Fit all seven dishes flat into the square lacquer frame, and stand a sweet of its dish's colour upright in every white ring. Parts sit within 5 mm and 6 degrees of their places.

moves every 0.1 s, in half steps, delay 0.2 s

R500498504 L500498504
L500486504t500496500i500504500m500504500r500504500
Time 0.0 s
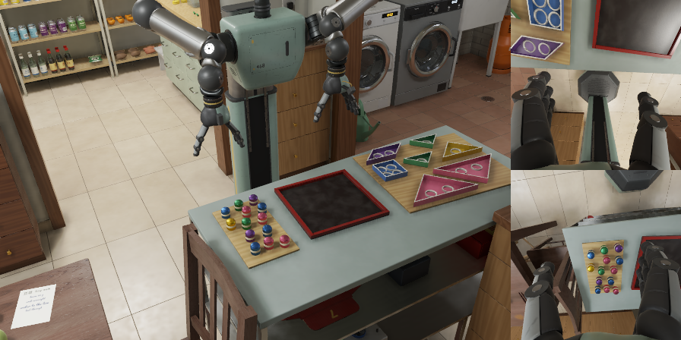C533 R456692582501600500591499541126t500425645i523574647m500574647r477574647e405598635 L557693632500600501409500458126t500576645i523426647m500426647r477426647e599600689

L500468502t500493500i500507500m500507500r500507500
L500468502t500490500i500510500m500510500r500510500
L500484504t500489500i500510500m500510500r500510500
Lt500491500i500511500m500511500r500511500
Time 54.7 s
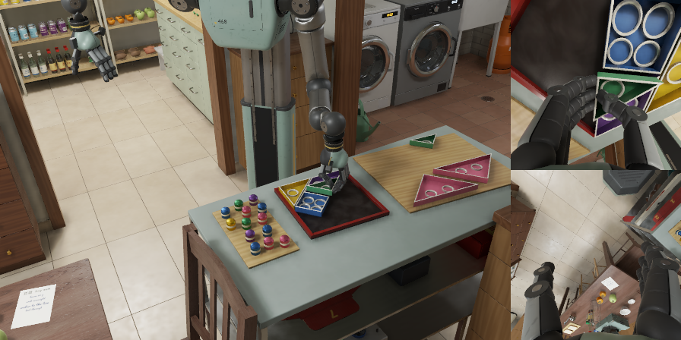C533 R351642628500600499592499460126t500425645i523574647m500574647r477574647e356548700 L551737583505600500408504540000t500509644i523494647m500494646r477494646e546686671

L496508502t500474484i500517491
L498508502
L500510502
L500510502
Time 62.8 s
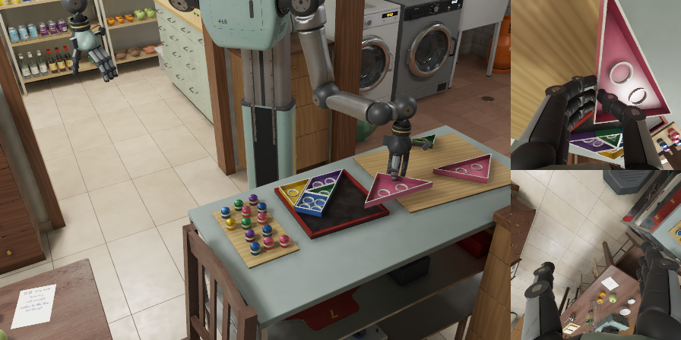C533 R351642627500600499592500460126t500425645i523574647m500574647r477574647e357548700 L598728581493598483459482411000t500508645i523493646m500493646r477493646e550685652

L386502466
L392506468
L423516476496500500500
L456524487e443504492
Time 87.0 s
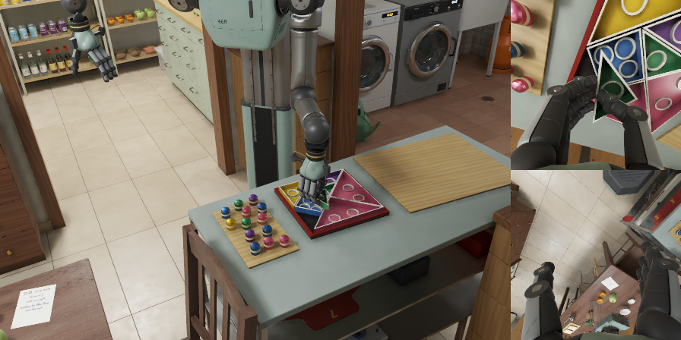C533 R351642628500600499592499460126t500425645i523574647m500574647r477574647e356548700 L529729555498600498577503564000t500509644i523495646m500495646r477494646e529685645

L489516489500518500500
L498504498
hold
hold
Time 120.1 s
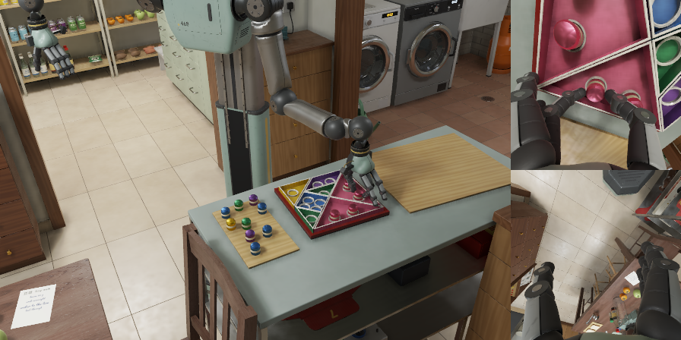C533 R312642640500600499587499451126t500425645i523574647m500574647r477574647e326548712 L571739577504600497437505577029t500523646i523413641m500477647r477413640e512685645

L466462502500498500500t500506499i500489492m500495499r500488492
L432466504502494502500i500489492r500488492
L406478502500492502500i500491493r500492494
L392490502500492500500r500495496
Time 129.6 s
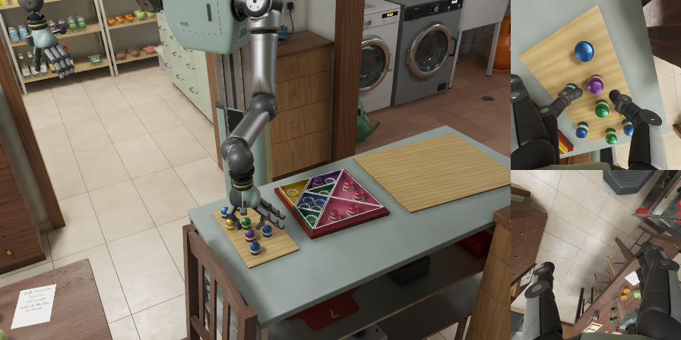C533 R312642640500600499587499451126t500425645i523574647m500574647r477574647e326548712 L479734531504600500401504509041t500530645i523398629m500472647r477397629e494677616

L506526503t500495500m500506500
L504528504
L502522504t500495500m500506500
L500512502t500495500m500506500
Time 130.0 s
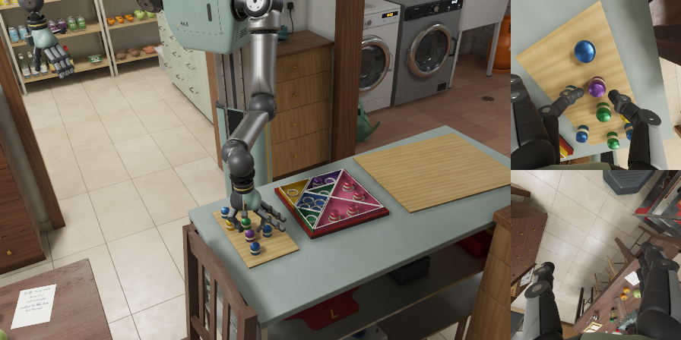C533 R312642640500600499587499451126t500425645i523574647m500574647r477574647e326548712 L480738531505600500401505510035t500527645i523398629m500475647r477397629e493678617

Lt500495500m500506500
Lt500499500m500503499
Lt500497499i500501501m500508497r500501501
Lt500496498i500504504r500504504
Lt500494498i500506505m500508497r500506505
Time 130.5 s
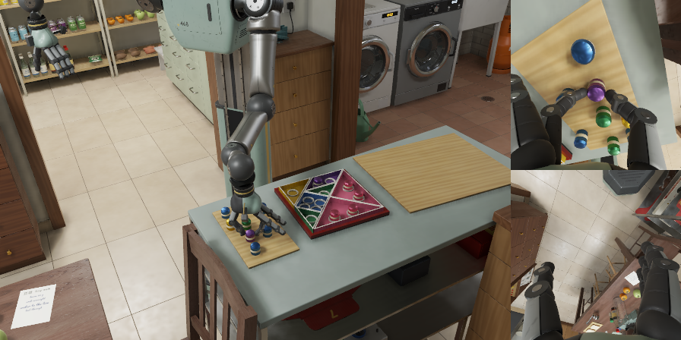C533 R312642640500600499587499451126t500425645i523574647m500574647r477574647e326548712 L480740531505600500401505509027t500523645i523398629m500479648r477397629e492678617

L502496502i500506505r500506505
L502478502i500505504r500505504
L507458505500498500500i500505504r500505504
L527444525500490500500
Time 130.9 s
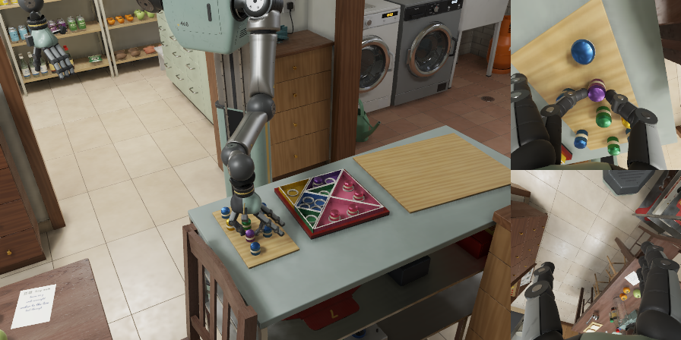C533 R312642640500600499587499451126t500425645i523574647m500574647r477574647e326548712 L480740531505600500401505509025t500523645i523403634m500481647r477403634e492678617

L550442549500480500500
L572460572500470500500i500500499m500507498r500500499
L586484587502464500500
L591496593502462502500i500499499r500500499
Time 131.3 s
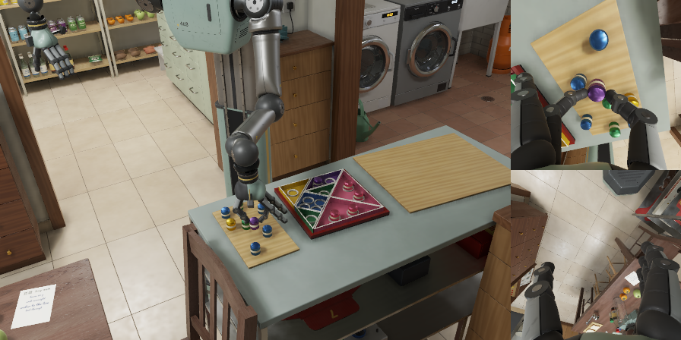C533 R312642640500600499587499451126t500425645i523574647m500574647r477574647e326548712 L485729536506600500400506502025t500523645i523407637m500481647r477407637e502679621

L591500593500462502500i500505503r500505503
L593500594502462500500
L591500593502462500500
L591500593502462500500
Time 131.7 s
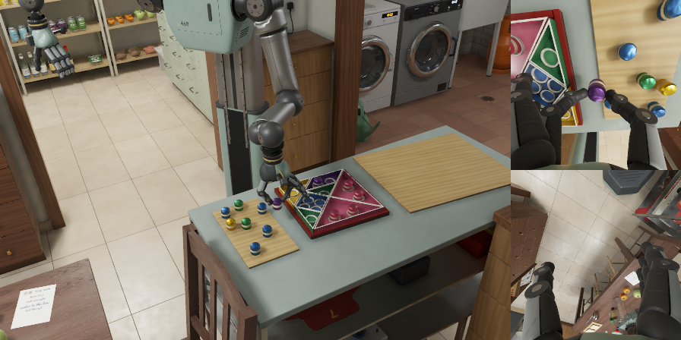C533 R312642640500600499587499451126t500425645i523574647m500574647r477574647e326548712 L504727556504600501404505474025t500523645i523408637m500481647r477408637e519683637

L593502594502462500500e545488582
L593500594502462498500
L593500594502462498500
L589502593500462500500
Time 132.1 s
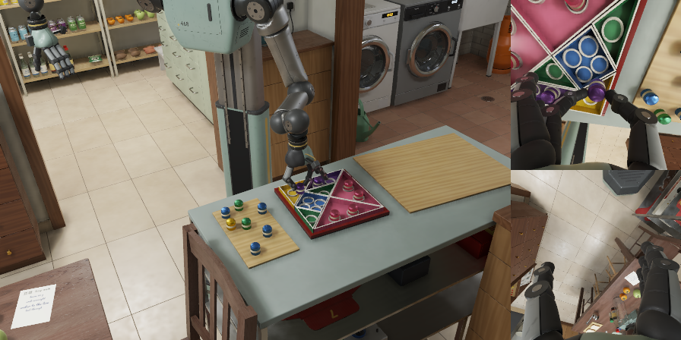C533 R312642640500600499587499451126t500425645i523574647m500574647r477574647e326548712 L523727576504600502415504448025t500523645i523412640m500481647r477412640e529681656

L587506591500462500500e482494572
L571520575502470500500e459504551
L552534555502478500500
L527538529502488498500
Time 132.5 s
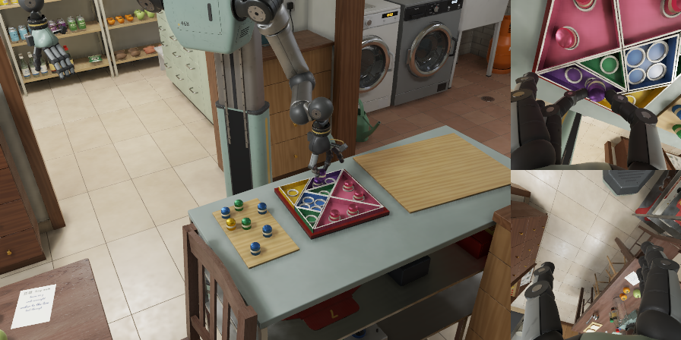C533 R312642640500600499587499451126t500425645i523574647m500574647r477574647e326548711 L543727596503600503434504425025t500523645i523413640m500481647r477412640e530679674

L509534509
L502522500
L500508500500500500500
hold
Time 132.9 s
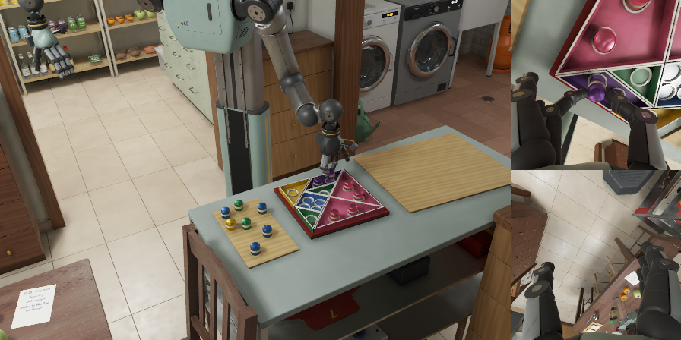C533 R312642640500600499587499451126t500425645i523574647m500574647r477574647e326548711 L550735603503600504442505419025t500523645i523413640m500481647r477412640e521681677

hold
L500506502t500496499m500505499
L500512502t500499500m500502500
L500514502t500501500m500499500
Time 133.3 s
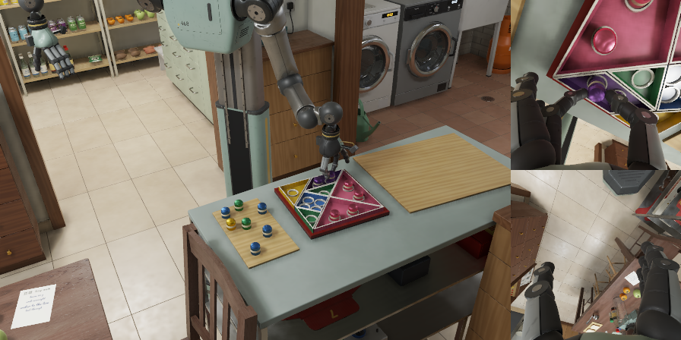C533 R312642640500600499587499451126t500425645i523574647m500574647r477574647e326548711 L550736603503600504442505419025t500523645i523413640m500481647r477412640e520682676

L500512500
Lt500501500
L502498502t500501500m500499500
L502482502t500503500m500497500
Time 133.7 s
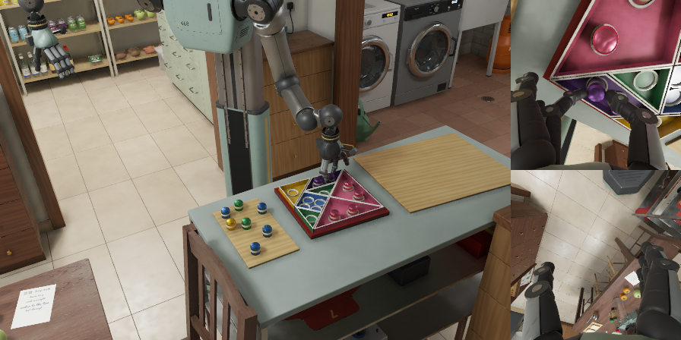C533 R312642640500600499587499451126t500425645i523574647m500574647r477574647e326548711 L550739603503600504442505419028t500524645i523413640m500479647r477412640e517683675

L498468498500502500500t500507500i500495497m500492500r500495497
L472464481500514500500t500506500i500490493r500490493
L443466460500528500500t500503500i500489492m500495500r500489492
L420478447500540500500i500491493r500491493
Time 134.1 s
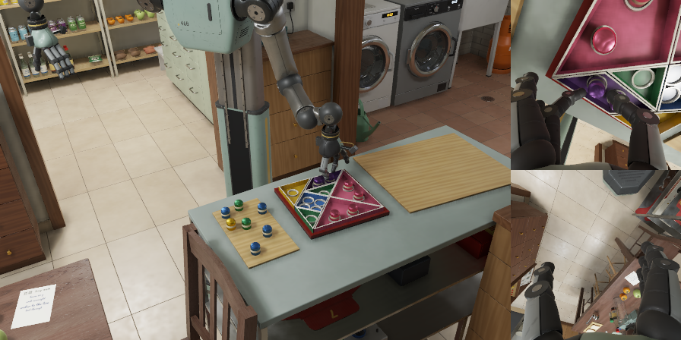C533 R312642640500600499587499451126t500425645i523574647m500574647r477574647e326547711 L550735603503600504441505419033t500527645i523412640m500476647r477412640e520682677

L407492440500548502500i500494495r500494495
L402498434498552502500i500496497r500496497
L404498436498552502500i500497498
L404498436498550502500
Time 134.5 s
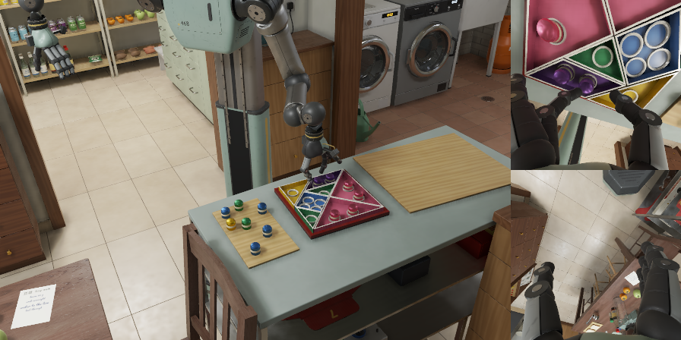C533 R312642640500600499587499451126t500425645i523574647m500574647r477574647e326548711 L533731592504600504421506439041t500530645i523400631m500471647r477400631e526681672

L404498436498550502500
L404498436498552500500
L405498438500550500500
L402498436500550502500
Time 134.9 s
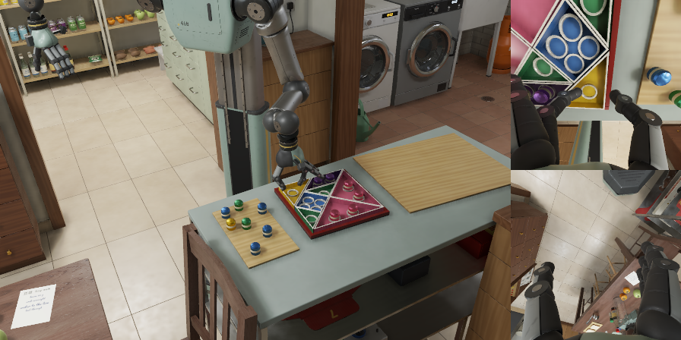C533 R312642640500600499587499451126t500425645i523574647m500574647r477574647e326547712 L512731578505600502404505474041t500530645i523397629m500471647r477398630e524683659

L402496436498550502500
L405498438498550502500r500500499
L402498436498552502500
L405500438500550502500r500499499
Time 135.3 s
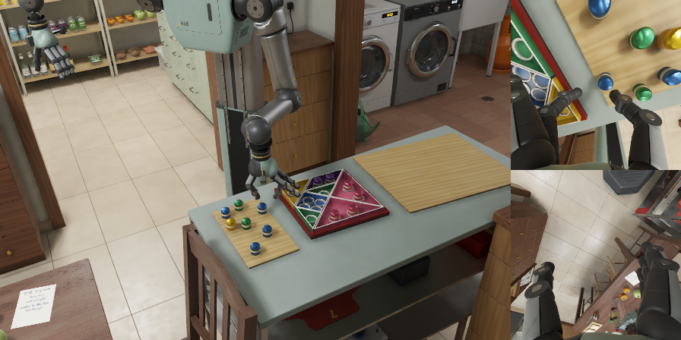C533 R312642640500600499587499451126t500425645i523574647m500574647r477574647e326548712 L490731564506600500401506512042t500530645i523397629m500471647r477398630e515684645

L411504443500546502500
L433512455498538502500
L461516476498524500500
L483512490
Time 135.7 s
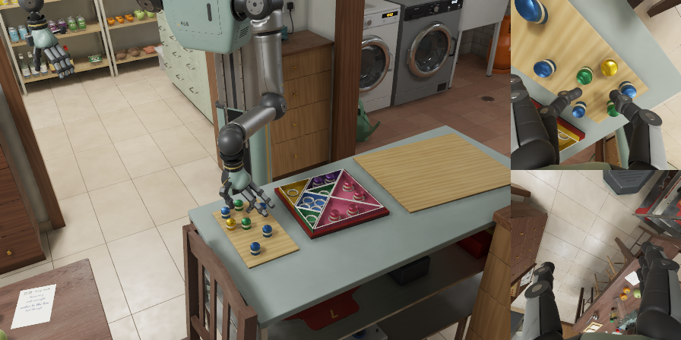C533 R312642640500600499587499451126t500425645i523574647m500574647r477574647e326547712 L469731550505600499413505549042t500530645i523397629m500471647r477397629e500683631

L500504498498502502500
hold
L502498504
L500502502t500498500m500503500
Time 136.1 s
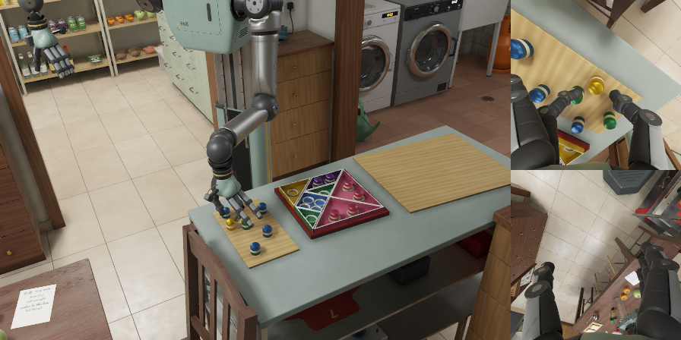C533 R312642640500600499587499451126t500425645i523574647m500574647r477574647e326547712 L464734546504600498419505558042t500530645i523397629m500471647r477397629e495682629

L502514502t500494500m500506500
L504524504
L504526504t500494500m500506500
L504522504t500494500m500506500
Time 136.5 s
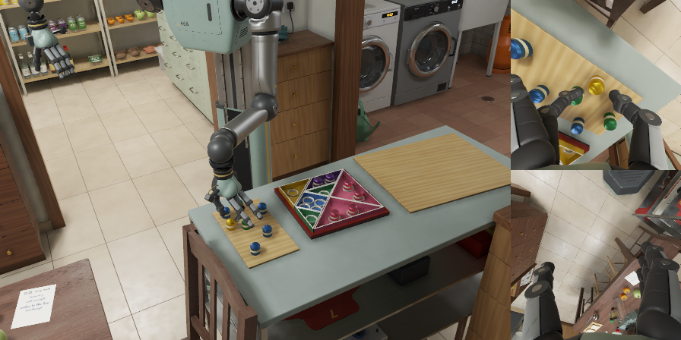C533 R312642640500600499587499451126t500425645i523574647m500574647r477574647e326548712 L464735546504600498419505558038t500529645i523397629m500474647r477397629e495683629

L504512502t500494500m500506500
Lt500499499m500502499
Lt500496498i500501501m500507497r500502502
Li500504504m500508497r500506505
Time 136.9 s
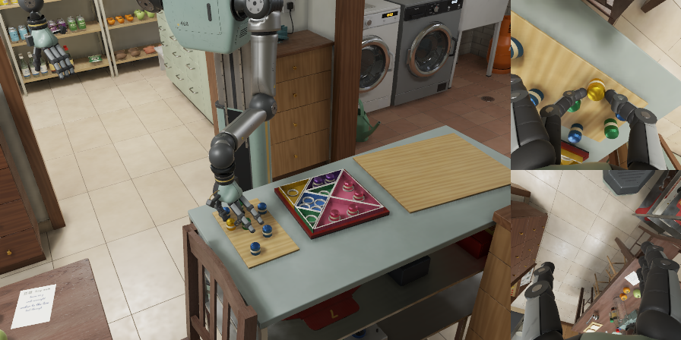C533 R312642640500600499587499451126t500425645i523574647m500574647r477574647e326547712 L464740546504600498419505558027t500523645i523397629m500479647r477397629e493683631

Lt500495499i500506505
Li500506505r500506505
L502496502i500505504r500506505
L502482502i500505504r500506505
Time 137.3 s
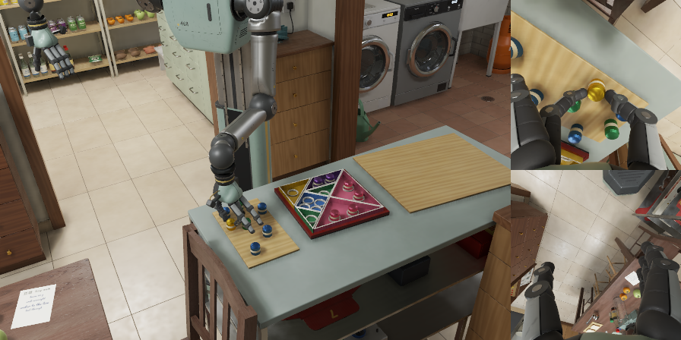C533 R312642640500600499587499451126t500425645i523574647m500574647r477574647e326548712 L464740546504600498419505558025t500523645i523401632m500480647r477402633e493683631

L504464504
L524446517r500501501
L548440537i500500499r500499499
L571458557
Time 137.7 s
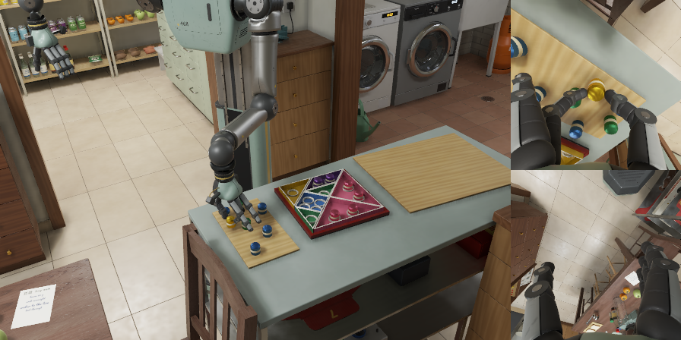C533 R312642640500600499587499451126t500425645i523574647m500574647r477574647e326547712 L464736547504600497419505558025t500522645i523406637m500480647r477407637e495683630

L588482571i500500499
L595494578i500505503
L595498578502500498500
L593502576
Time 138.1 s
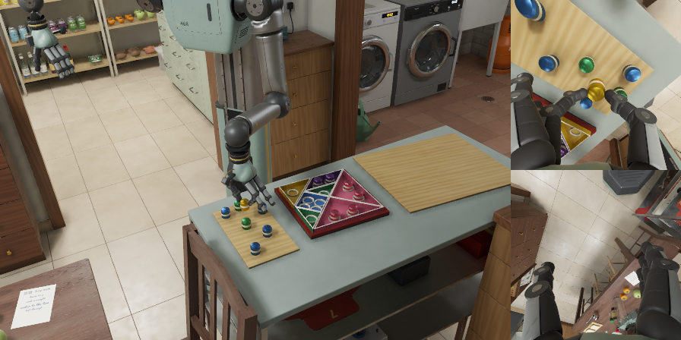C533 R312642640500600499587499451126t500425645i523574647m500574647r477574647e326548712 L478727558504600497419505558025t500522645i523407637m500480647r477409639e508685641

L595502578
L595502578
L591506574e507490582
L573520560
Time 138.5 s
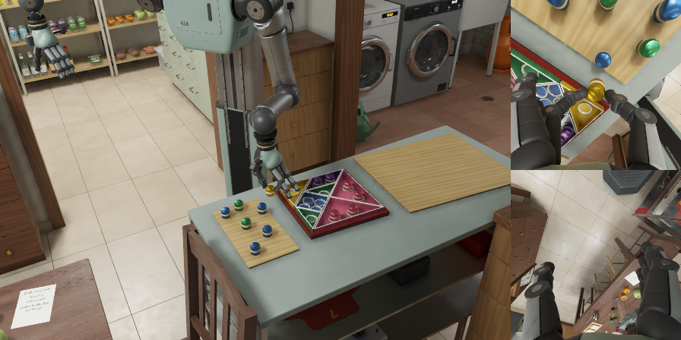C533 R312642640500600499587499451126t500425645i523574647m500574647r477574647e326548712 L499727575504600498419505558025t500522645i523412640m500480647r477410639e516685661

L549532541
L522536520
L509534507
L502520500
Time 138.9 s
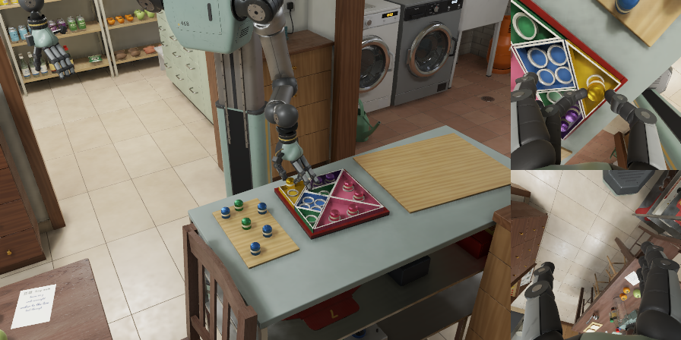C533 R312642640500600499587499451126t500425645i523574647m500574647r477574647e326548712 L515731588504600497419505558025t500522645i523412640m500480647r477410639e514683676

hold
hold
hold
L502504502t500496499m500505499r500497498
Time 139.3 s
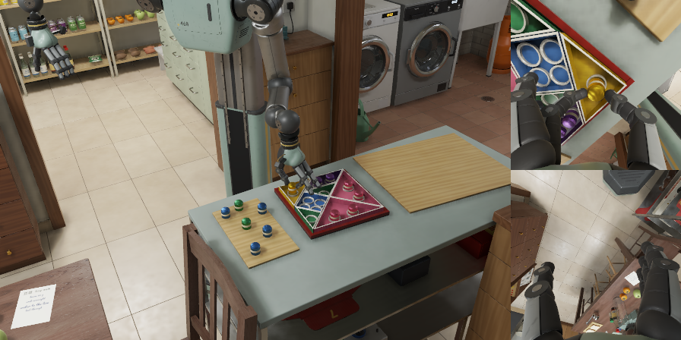C533 R312642640500600499587499451126t500425645i523574647m500574647r477574647e326548711 L515736589505600498419505558025t500522645i523412640m500480647r477410639e511684677

L502510502t500499500m500502500r500499499
L500512502t500501500m500499500r500500501
L500512502
Lt500501500
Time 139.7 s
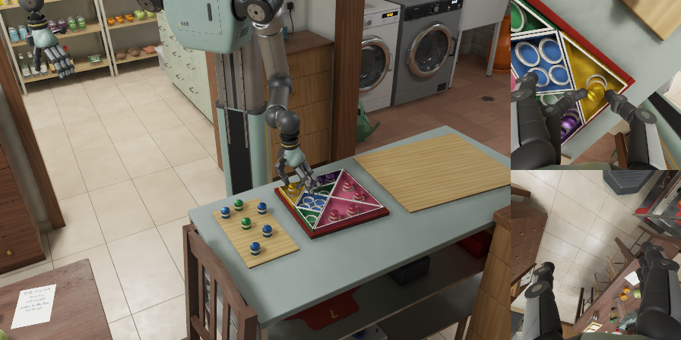C533 R312642640500600499587499451126t500425645i523574647m500574647r477574647e326548712 L516737589505600498419505558026t500523645i523412640m500479647r477409639e510684677

L502498500t500501500m500499500
L502484500t500504500m500497500r500499499
L500470498500504500500t500507500i500495497m500493500r500494496
L480466480500514500500t500506500i500490493m500494500r500494496
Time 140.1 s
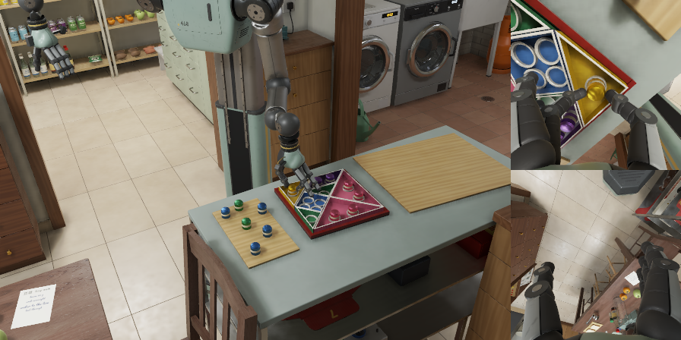C533 R312642640500600499587499451126t500425645i523574647m500574647r477574647e326548712 L515738589505600498419505558029t500524645i523412640m500478647r477412640e509684677

L455468461500524502500i500489492r500489491
L435478441500534502500i500491493r500493494
L424492432500542500500i500494495r500495496
L420500428500546500500i500496497r500495496
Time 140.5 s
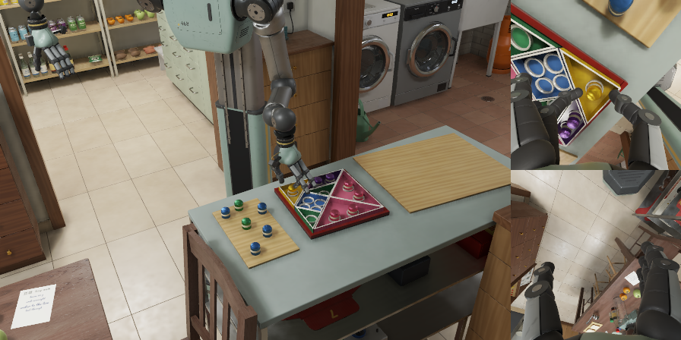C533 R312642640500600499587499451126t500425645i523574647m500574647r477574647e326548712 L510732584504600497425505566041t500530645i523405635m500472647r477407637e514684673

L424504434500544502500i500497498
L444508452500534502500
L467514473500522502500r500496497
L487510491r500496497
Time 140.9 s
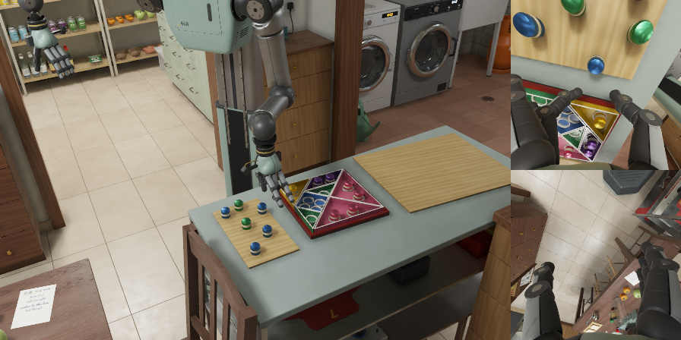C533 R312642640500600499587499451126t500425645i523574647m500574647r477574647e326548712 L493732569503600497450504587042t500531645i523398629m500471647r477404635e510686657

Lr500496496
L502500500498500500500r500497497
Lr500496496
Lr500496496
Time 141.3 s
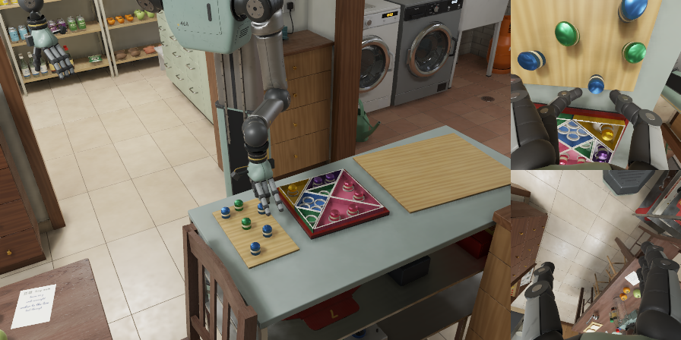C533 R312642640500600499587499451126t500425645i523574647m500574647r477574647e326548712 L489734565503600497459504591042t500531645i523397629m500471647r477400632e507687653

L502500502t500497500m500503500
L504512502t500494500m500506500
L504524502
L504528502500498500500t500494500m500506500
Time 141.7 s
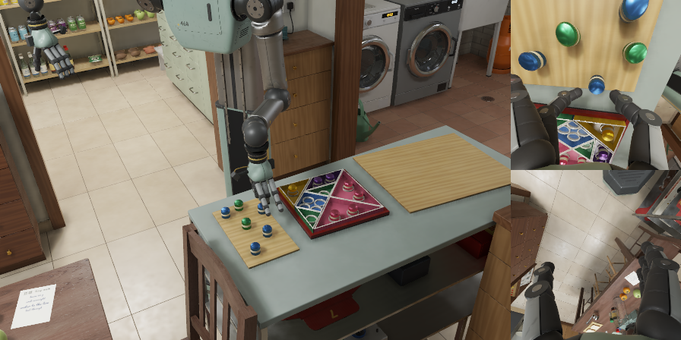C533 R312642640500600499587499451126t500425645i523574647m500574647r477574647e326548712 L489734565503600497459504591041t500530645i523397629m500472647r477401632e507687653

L502522502t500494500m500506500
L500512502t500494500m500506500r500496496
Lt500498499m500502499
Lt500496498i500501501m500507497r500497497
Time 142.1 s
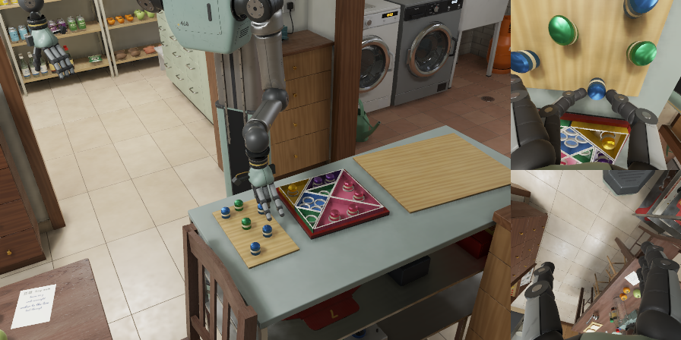C533 R312642640500600499587499451126t500425645i523574647m500574647r477574647e326548712 L489739565503600497458504591028t500524645i523397629m500479647r477401633e505687654

Lt500496498i500504504m500509497r500500499
Lt500495499i500506505r500502501
Li500506505m500508498r500502501
L502496502i500505504m500507498
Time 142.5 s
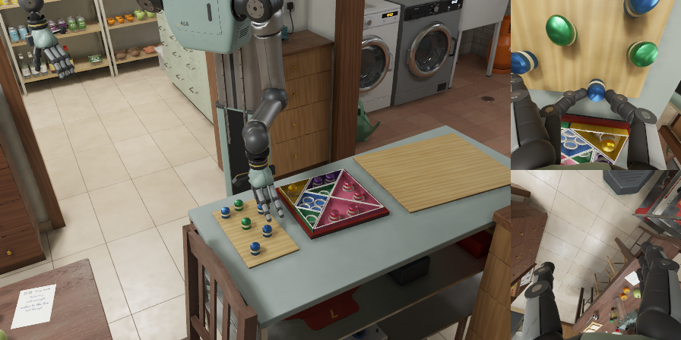C533 R312642640500600499587499451126t500425645i523574647m500574647r477574647e326548712 L489740565503600497458504591025t500522645i523400631m500480647r477404635e504687654

L502480502i500505504r500499499
L508460499
L538444498
L572442498i500500499
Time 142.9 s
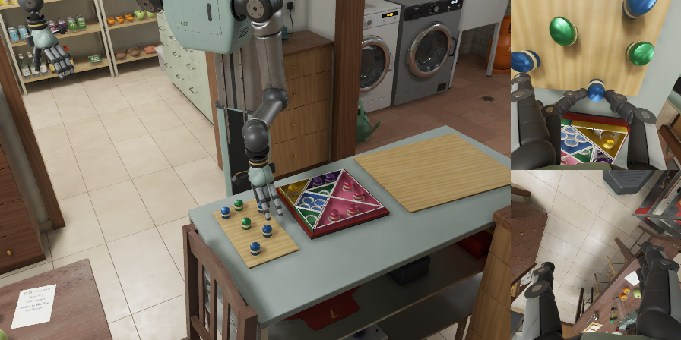C533 R312642640500600499587499451126t500425645i523574647m500574647r477574647e326548712 L489737565503600497458504591025t500522645i523406636m500480647r477410639e505687654

L602462497
L620486495t500495498i500501500
L628498494i500506503
L626504494
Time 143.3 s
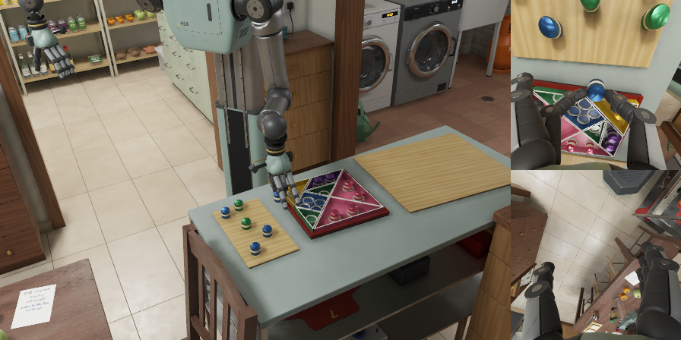C533 R312642640500600499587499451126t500425645i523574647m500574647r477574647e326548712 L506727564502600496458504591025t500522645i523407637m500480647r477410639e508686654

L600518495
L574532498
L538536500498502498500
L512534501
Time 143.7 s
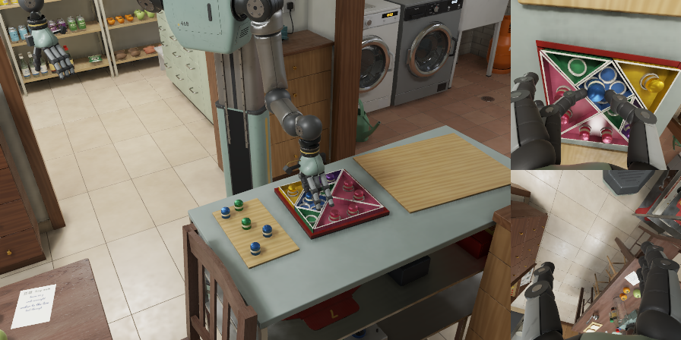C533 R312642640500600499587499451126t500425645i523574647m500574647r477574647e326548712 L531730563502600497458504591025t500522645i523413640m500480647r477410639e507686650

L500518500
L500504502
L502500502
hold
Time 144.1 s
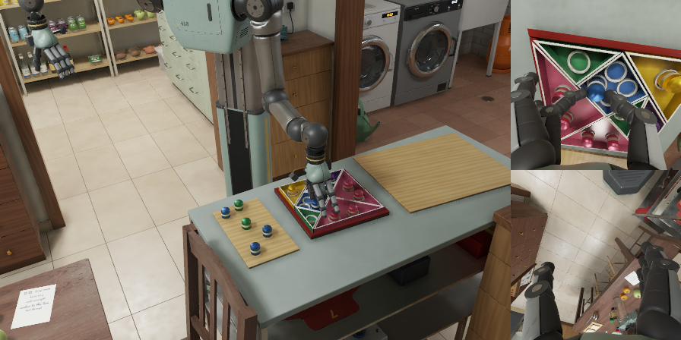C533 R312642640500600499587499451126t500425645i523574647m500574647r477574647e326548712 L534736563503600496459505591025t500522645i523413640m500480647r477410639e505687650

Lt500497499m500505498r500497498
L500504502t500499500m500502500r500499499
L500510502t500501500m500499500r500499500
L502512502
L502508502t500501500m500499500
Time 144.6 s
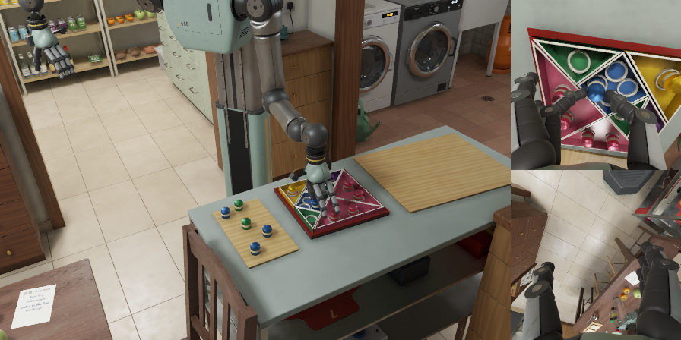C533 R312642640500600499587499451126t500425645i523574647m500574647r477574647e326548712 L534736563503600496459505591026t500522645i523413640m500479647r477410639e505687650

Lt500501500r500500501
L500498502t500503500m500497500r500502502
L500484502t500507500i500495497m500494500r500496497
L498468498t500506500i500491495r500492494
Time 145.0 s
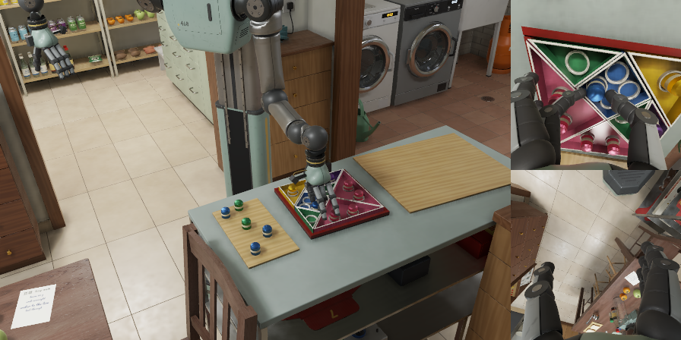C533 R312642640500600499587499451126t500425645i523574647m500574647r477574647e326548712 L534738563503600496459505591029t500524645i523413640m500478647r477410639e504687650

L474464483500504500500i500491494r500489491
L446470464500510500500i500491494r500491493
L424480448500514500500i500492494r500494495
L413492441502516502500r500496497
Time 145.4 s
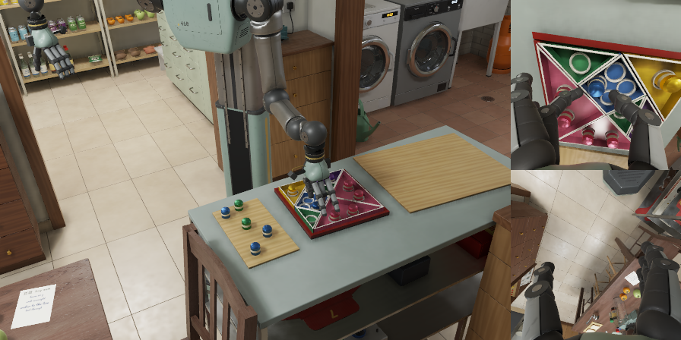C533 R312642640500600499587499451126t500425645i523574647m500574647r477574647e326548712 L531733561503600496460505592040t500529645i523406636m500472647r477404635e506686649

L407496438502516502500
L407498440500516500500i500499499
L411500443498516500500
L415504445498516502500
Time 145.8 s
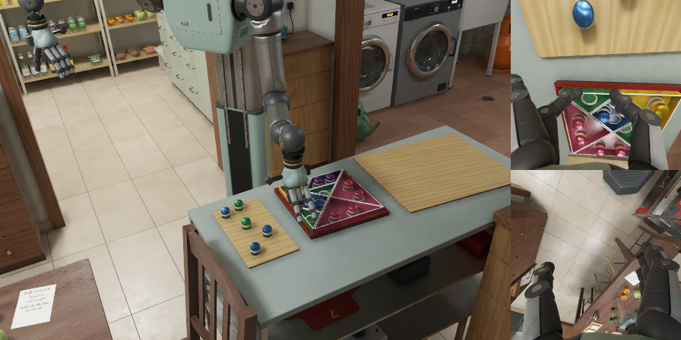C533 R312642640500600499587499451126t500425645i523574647m500574647r477574647e326548712 L513731548502600497471504596041t500530645i523398630m500472647r477398630e505685639

L437510459500512502500
L461516476500508502500i500498498
L485512490
L498502500
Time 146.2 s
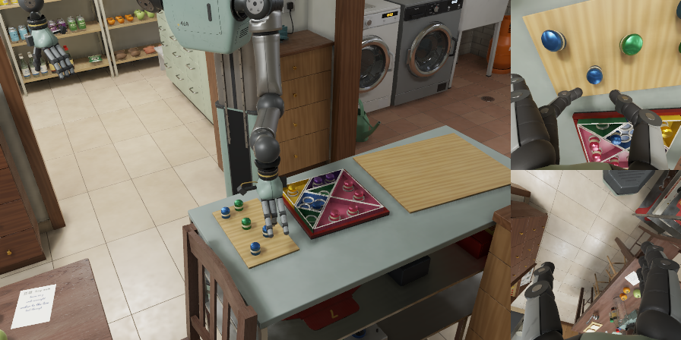C533 R312642640500600499587499451126t500425645i523574647m500574647r477574647e326548712 L495732537502600497481503598041t500530645i523399631m500472647r477398630e499682628

L502498502498500500500
hold
L500500502t500498500i500498498m500503500
L502512502t500494500m500506500
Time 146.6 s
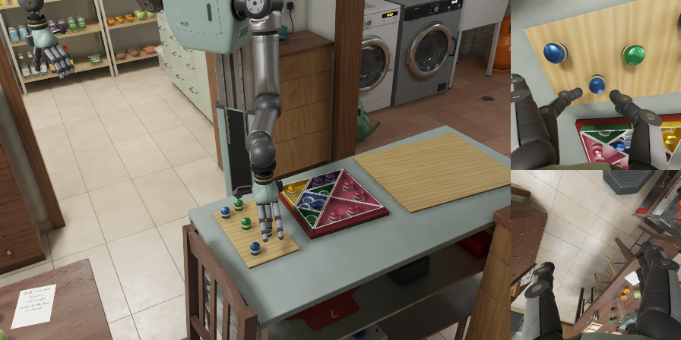C533 R312642640500600499587499451126t500425645i523574647m500574647r477574647e326548712 L493734536501600496483504598041t500530645i523399631m500472647r477398630e498682627

L502526504498500498500
L502528504t500494500i500498498m500506500
L500522502t500494500m500506500
L500510502t500494500m500506500
